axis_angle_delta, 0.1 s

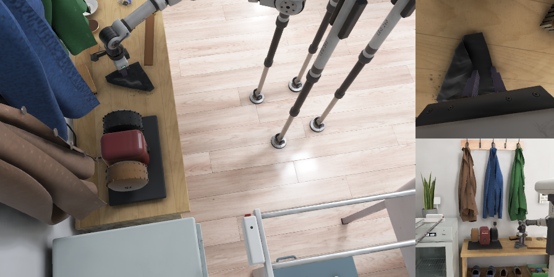R 889 -137 815, 0 -2 -100, 16 -99 2, 27. Camera 877 770 2147, -15 -34 -93, -93 36 1

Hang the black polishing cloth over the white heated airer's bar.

position: 0.0 0.0 -0.3; rotation: -0.45 -0.14 0.88 0.1; gripper: 2.7
